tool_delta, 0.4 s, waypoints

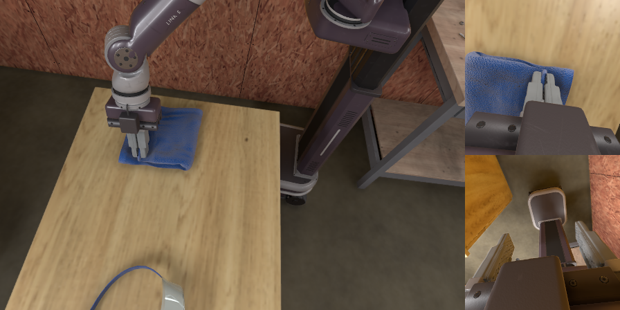R 78 388 904, 0 100 0, 18 0 98, 94. L -132 588 344, 3 95 -31, -100 5 6, 7. Camera 1635, 10 86 50, 99 -12 0

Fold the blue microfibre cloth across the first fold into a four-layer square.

R500500500500500500500 L504500488501500500501
